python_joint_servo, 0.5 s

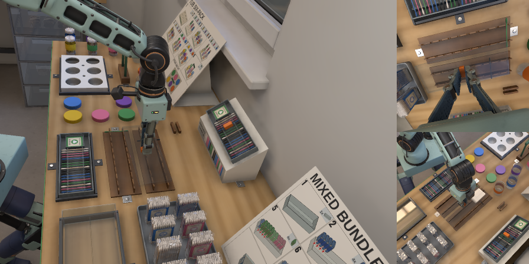R joints -36 13 -28 104 7 64 -13, 460 90 75, 1 0 -100, -32 95 0, 13. Torso joints 135. Camera 480 -592 701, 13 77 -63, 98 -2 18
arm.servo_j([-0.627, 0.224, -0.486, 1.817, 0.118, 1.116, -0.229])
arm.gripper.move(0.013)
torso.move(0.135)

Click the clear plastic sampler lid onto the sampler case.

arm.servo_j([-0.694, -0.122, -0.440, 2.176, -0.059, 1.072, -0.012])
arm.gripper.move(0.000)
